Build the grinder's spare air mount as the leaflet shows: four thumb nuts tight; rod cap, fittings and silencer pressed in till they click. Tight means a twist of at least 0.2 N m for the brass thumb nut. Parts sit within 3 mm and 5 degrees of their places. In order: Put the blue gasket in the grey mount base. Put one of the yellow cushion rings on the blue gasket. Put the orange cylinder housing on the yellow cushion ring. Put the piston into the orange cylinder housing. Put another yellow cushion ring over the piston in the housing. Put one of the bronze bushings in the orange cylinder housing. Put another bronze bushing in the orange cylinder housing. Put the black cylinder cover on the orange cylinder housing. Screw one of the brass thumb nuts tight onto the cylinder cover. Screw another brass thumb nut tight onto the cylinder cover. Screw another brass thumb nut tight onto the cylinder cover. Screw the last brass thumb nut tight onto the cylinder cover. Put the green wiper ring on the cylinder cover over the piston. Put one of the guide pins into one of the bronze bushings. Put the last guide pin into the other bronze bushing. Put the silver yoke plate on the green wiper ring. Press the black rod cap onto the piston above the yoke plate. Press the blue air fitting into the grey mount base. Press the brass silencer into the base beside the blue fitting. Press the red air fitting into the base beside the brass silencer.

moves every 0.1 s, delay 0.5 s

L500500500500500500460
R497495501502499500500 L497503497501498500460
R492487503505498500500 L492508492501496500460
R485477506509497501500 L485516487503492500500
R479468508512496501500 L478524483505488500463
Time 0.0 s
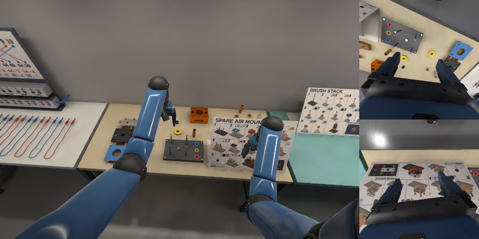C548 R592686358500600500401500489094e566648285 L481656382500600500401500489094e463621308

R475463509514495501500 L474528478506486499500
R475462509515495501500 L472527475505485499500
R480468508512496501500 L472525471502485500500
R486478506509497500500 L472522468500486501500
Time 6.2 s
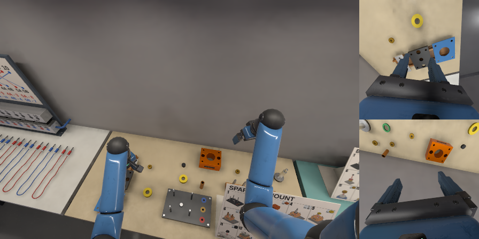C548 R577662364497595532402504478094e561650280 L439692338493600502435497424050e445654259

hold
L495506494500497500500
L488512487500494500500
L480520478501491501500
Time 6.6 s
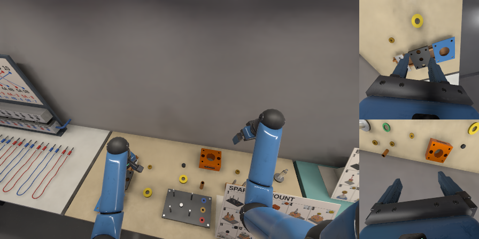C548 R577662365497595532402504478094e561650282 L439692339493600503435497424050e445654260

L475526473501488501500
L473529470501486501500
L472530470501485501500
L471531469501485501500
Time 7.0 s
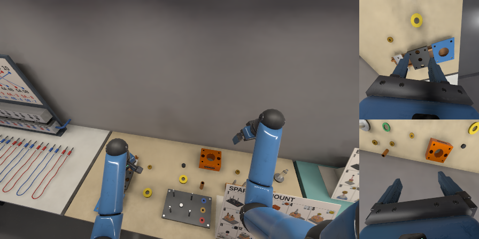C548 R577662365497595532402504478094e561650281 L437694336493600502438497422050e445654258

L472531469501486501500
L473529470502486501500
L475527473502487501500
L482523480501491501500
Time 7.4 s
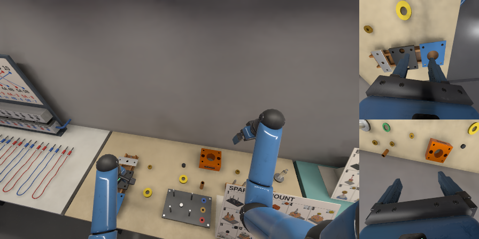C548 R577662365497595532402504478094e561650282 L427706325491600502453498412050e444656247

L489517489500495501500
L495509495500498501500
hold
hold
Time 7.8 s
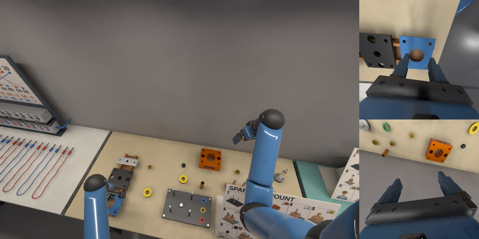C548 R577662365497595532402504478094e561650281 L414719312490600502474500403050e446657236

hold
L500505500
L500511500
L500512500
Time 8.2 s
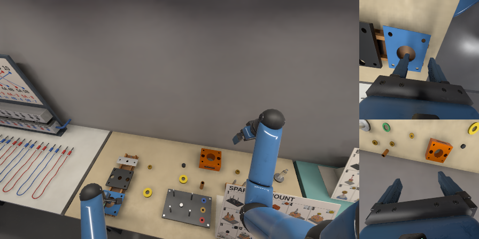C548 R577662365497595532402504478094e561650281 L410725307489599502481500402050e447656233

L500510500
L500506500
hold
hold
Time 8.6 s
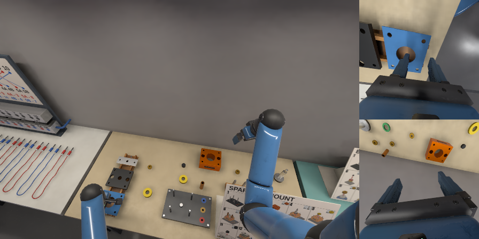C548 R577662365497595532402504478094e561650281 L410727307489599502481500402050e447656233

L500499500500500500460
L500499500500500500460
L500500500500500500460
hold
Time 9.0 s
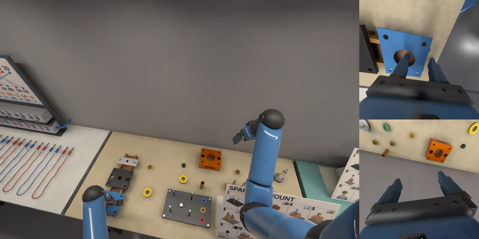C548 R577662365497595532402504478094e561650281 L410731307489599502481500402050e447657234

hold
L500499500500500500461
hold
hold
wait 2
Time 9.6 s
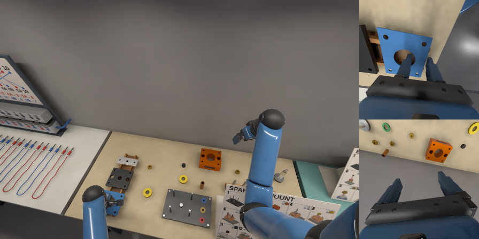C548 R577662365497595532402504478094e561650281 L410731307489599502481500402031e447657234

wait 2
L500492500
L503484500
L515479499
L528478499
L538478499500499500500
L544480499
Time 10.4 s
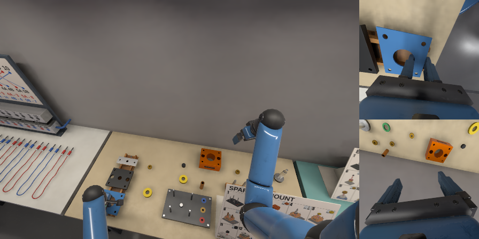C548 R577662365497595532402504478094e561650281 L410730307489599502481500402028e447657234

L547481499
L548482498
L549483499
L550484499
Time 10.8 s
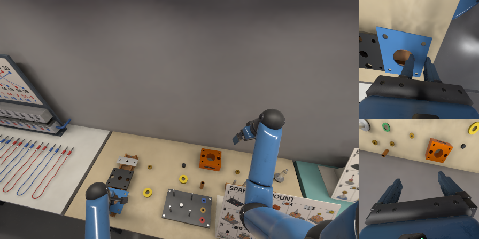C548 R577662365497595532402504478094e561650281 L419721307489599502481500402028e448656230

L550485499
L550486499
L551486499
L551487499
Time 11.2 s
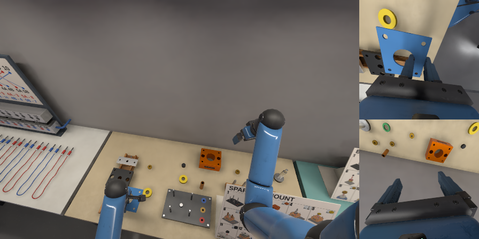C548 R577662365497595532402504479094e561650281 L439713306488599502481500402028e446656225

L551489499
L551490498
L551492498
L550495498
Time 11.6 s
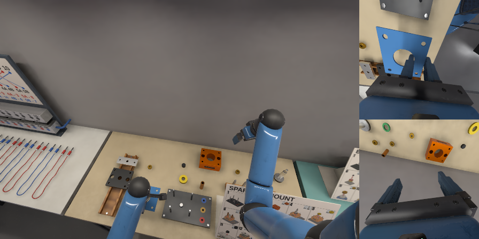C548 R577662365497595532402504479094e561650281 L461706306488599502481500402028e443656228

L543501498
L533507499500500500500
L518512500
L506513500
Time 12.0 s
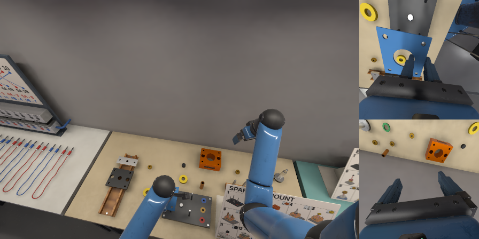C548 R577662365497595532402504479094e561650281 L484701305489599502481500402028e445657237

L501509500
hold
hold
hold
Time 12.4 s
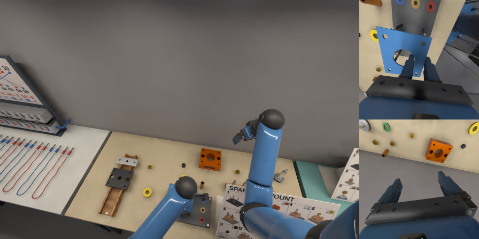C548 R577662365497595532402504479094e561650281 L500703304488599502481500402028e452656245

hold
L500500498
L500502497
L500504498
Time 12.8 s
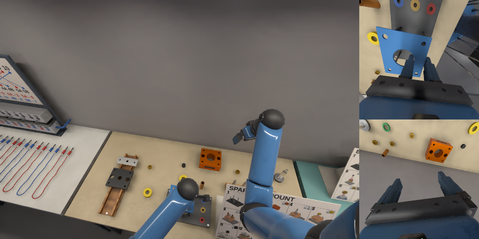C548 R577662365497595532402504478094e561650281 L501706304489599502482500402028e453656245

L500505499
L500505499
L500505499
L500505500
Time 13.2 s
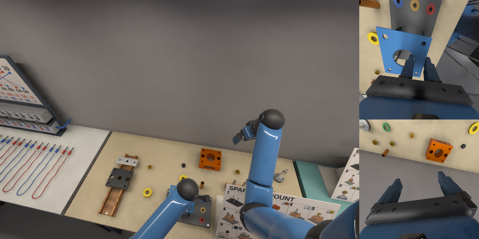C548 R577662365497595532402504478094e561650281 L501706304489599502481500402028e452656245

L500505500
hold
hold
hold
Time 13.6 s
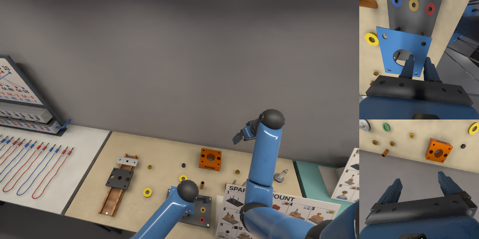C548 R577662365497595532402504478094e561650281 L501709303489599502481500402028e452656245

L500508500
L500516500
L500522500
L500526500500500499500
L500528500
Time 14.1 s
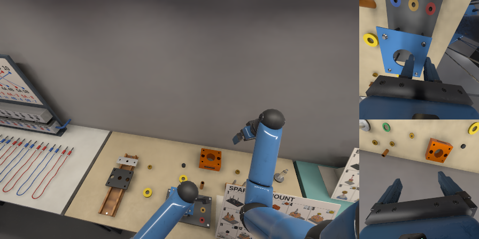C548 R577662365497595532402504478094e561650281 L501710303489599502482500402028e452656245

L500528500
L500522500
L500516499501500500514
L500508500501500500508
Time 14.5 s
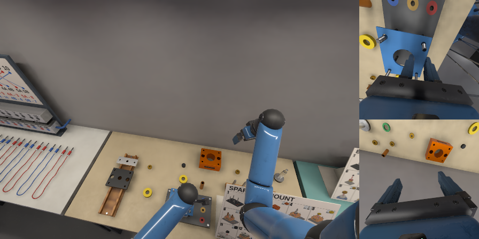C548 R577662365497595532402504478094e561650281 L501717303488599502482500402028e452656245

L500502500
hold
hold
hold
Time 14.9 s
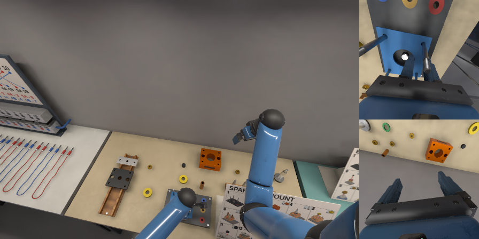C548 R577662365497595532402504478094e561650281 L501729303489599502482499402028e453656246

hold
hold
L500490500
R499501500500500500474 L500480501
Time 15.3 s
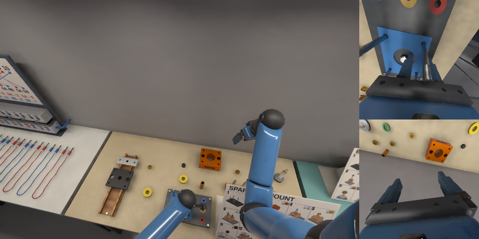C548 R577662365497595532402504478094e561650281 L501731303489599502482500402035e453656246

R493506498499500500500 L500472501
R485513496498499499500 L500468499
R475522494497499499500 L500466499
R467529492496499499500 L499466500
R464532491495498499500 L497469500
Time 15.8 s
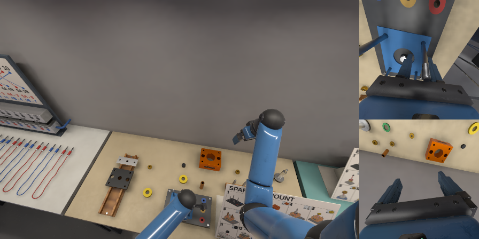C548 R577662365497595532402504478094e561650281 L501729303489599502482500402036e453656245

R463533490495498499500 L492474501500502499500
R462534490495499499500 L479483503500506498500
R463534491495499499500 L465490505501509497500
R463534491495498499500 L456499504502512496500
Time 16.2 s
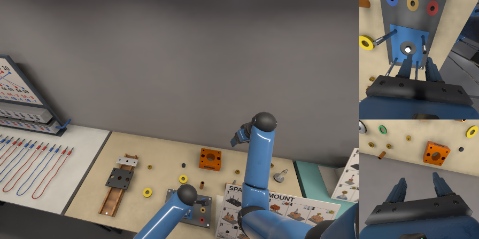C548 R570668363497596529403504478068e558652278 L501716303489599503482501402036e452656244

R462534491496498499500 L452505503502514496500
R462534490496498500500 L451511501502515496500
R463534490495498500500 L453516500503515496500
R464534491495498500500 L455518498503515496500
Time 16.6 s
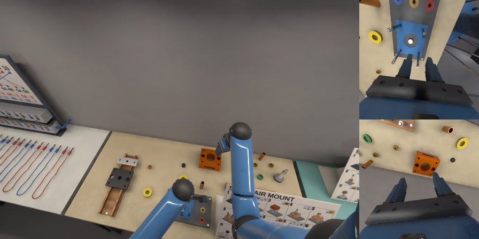C548 R554683359499598522403504475068e553654272 L496704304491600503477501403036e449656242

R464533491495498500500 L459518497502514497500
R463533491495498500500 L469515498502511498500
R463533492495499500500 L479510499501508499500
R464533492495499500500 L488504500501504500500
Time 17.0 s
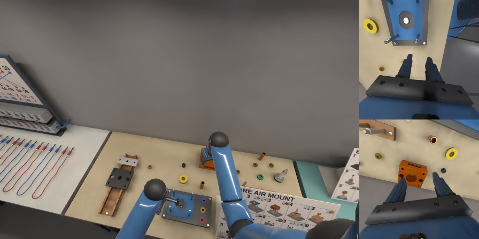C548 R537698355500599515404504472068e550654269 L476706306499600507458506409036e442656230

R467531492496498501500
R477525494 L500500500500500500500
R488517497499500501500
R495509499
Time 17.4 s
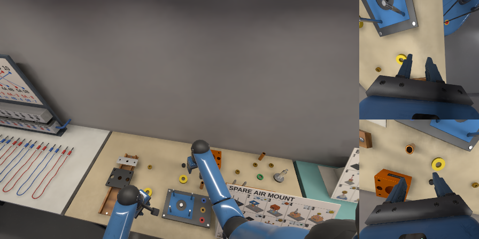C548 R521714351501600507405503469068e545654272 L459713305507599510441512420036e443655220

hold
hold
hold
R501505499499499500500
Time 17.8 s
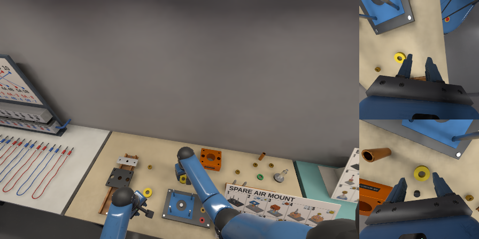C548 R507727348501600501405501467068e540651277 L456714305508599510438513422036e444655219

R501511498
R500513499
R500511500
R500506500
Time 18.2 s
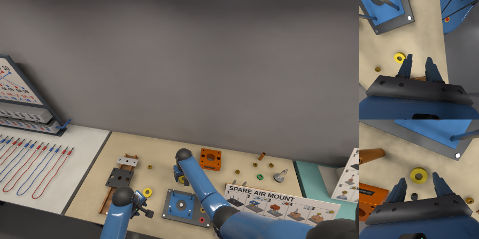C548 R506730348500600500405500468068e539651278 L456714305507599510438512422036e444655219

hold
hold
R500499500500500500460
R500500500500500500460
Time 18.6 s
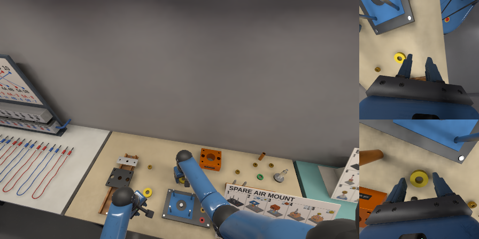C548 R506734347500600499406500467068e539651279 L456714305508599510438512422036e444655219

R500500501500500500460
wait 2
R500500499500500500460
R500499499500500500490
R500500499500500500490
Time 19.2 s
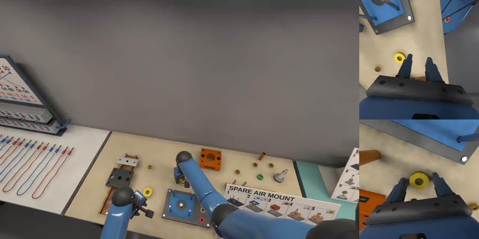C548 R506735347500600499406500467068e538650280 L456714305508599510438512422036e444655219

R500500500500500500490
R500500500500500500490
hold
hold
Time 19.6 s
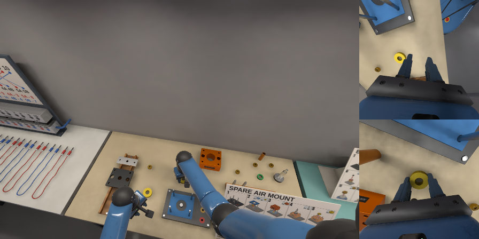C548 R506735347500600499406500467044e538650280 L456714305508599510438512422036e444655219

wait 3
R501489499
R502478496
R505468486
R508462476
R506459470500500500500
R502460466
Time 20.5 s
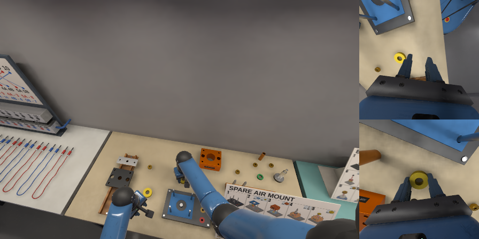C548 R506735347500600499406500467044e538650280 L456714305508599510438512422036e444655219

R496463463
R490467461500500499500
R487480461
R488496462
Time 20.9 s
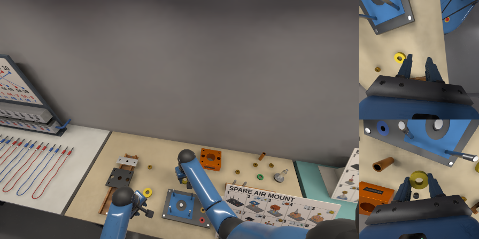C548 R508720340500600500406500467044e543654270 L456714305508599510438512422036e444655219

R492515470
R496530480
R499537490
R500535497
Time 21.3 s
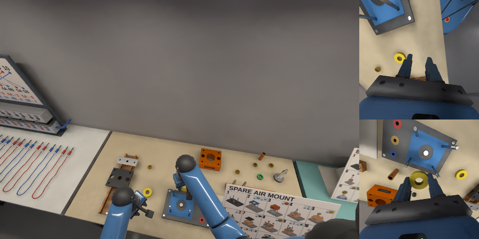C548 R506704324500600501406501467044e548656258 L456714305508599510438512422036e444655219

R500529500
R500522500
R500512500
hold
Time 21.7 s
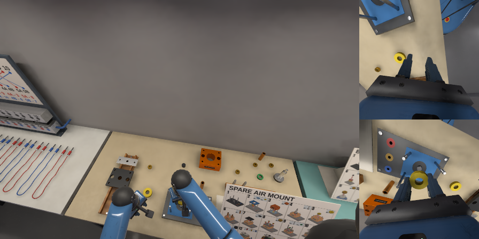C548 R503713313501600500406501467044e552657251 L456714305508599510438512422036e444655220

hold
hold
hold
R500502500
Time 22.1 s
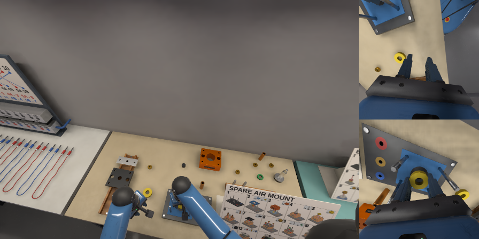C548 R503725312501600500406501467044e552657250 L456714305508599510438512422036e444655219

R500504499499500501500
R500504499
R500504500
R500504500
R500504500
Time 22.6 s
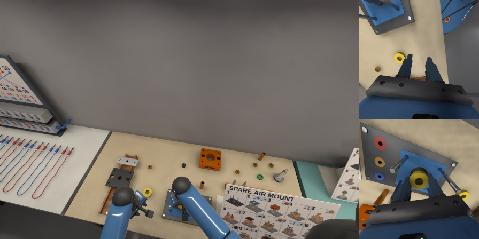C548 R503725312500600501406501467044e552657250 L456714305507599510438512422036e444655219

R500505500
R500505500
R500504500
R500503500
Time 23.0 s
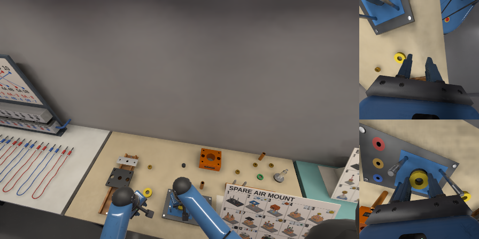C548 R503727312500600500406499467044e552657250 L456714305508599510438512422036e444655219

R500502500
hold
hold
R500500500500500500514
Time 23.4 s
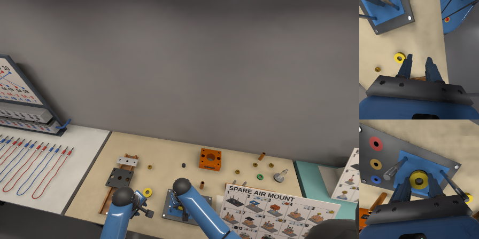C548 R503729312500600500406499467044e552657251 L456714305508599510438512422036e444655219

hold
hold
hold
hold
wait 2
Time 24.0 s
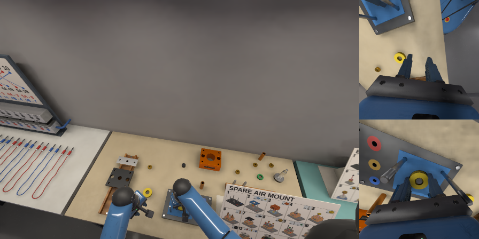C548 R503730312500600500406499467044e552657251 L456714305508599510438512422036e444655219

hold
R500490500
R500479500
R500472500
R500468500
R500466499
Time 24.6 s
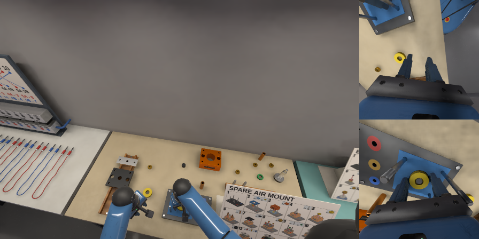C548 R503730312500600500406499467058e552657251 L456714305508599510438512422036e444655219

R500467500
R501472502
R502476506500500499460
R508483517499501498460
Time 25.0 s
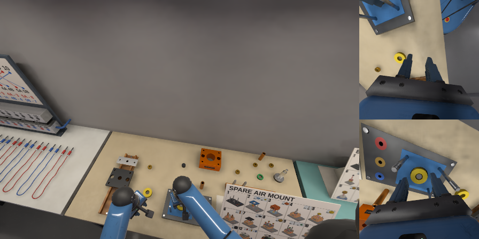C548 R503723312499600500406499467058e552657250 L456714305508599510438512422036e444655219

R515490529497501497460
R520496538496500496500
R523500543495500495469
R525503544495500495500
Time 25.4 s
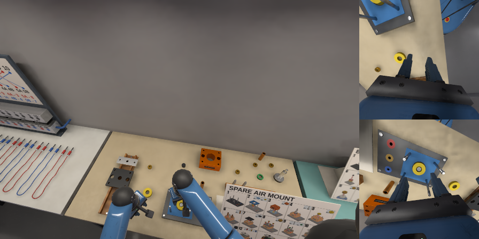C548 R503708313499600500406499467058e552657250 L456714305508599510438512422036e444655219

R525504544496500495500
R526506543497500496500
R527507542498500497500
R528508542499500498500
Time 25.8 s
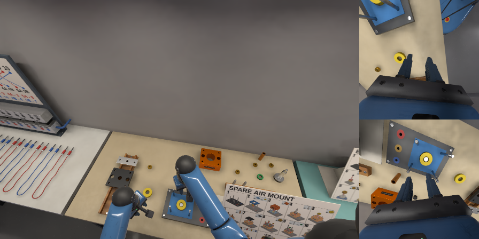C548 R509703324503600496406502467029e547656259 L456714305508599510438513422036e444655220

R528509541
R530511540502500501500
R532513538504500502500
R532514534507500505500
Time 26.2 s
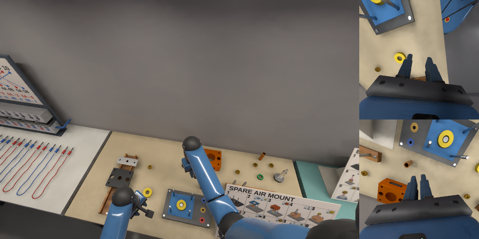C548 R520705343510599489406505467012e543652275 L456714305508599510438512422036e444655219

R530515530509501507500
R522515520508501506500
R513514511506500504500
R506508505
